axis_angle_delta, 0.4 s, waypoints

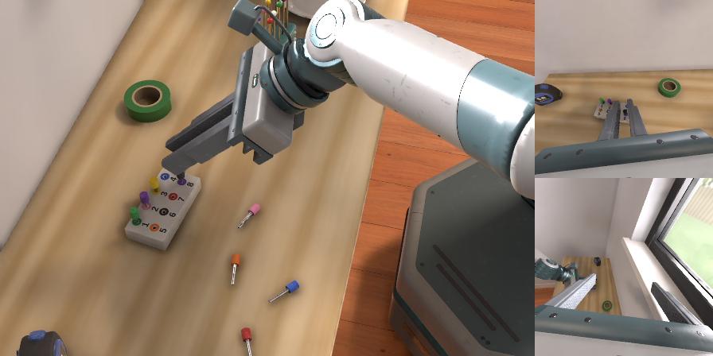R 554 -317 431, 81 29 -51, 42 -89 16, 128. L 693 -109 71, 59 -42 -69, -58 -82 0, 17. Camera 873 422 710, -31 -55 -78, -86 51 -2

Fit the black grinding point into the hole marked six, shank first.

right position: 0.0 0.0 0.0; rotation: -0.80 -0.53 0.28 0.1
left position: 0.0 0.1 -2.1; rotation: 0.27 0.75 0.61 0.5
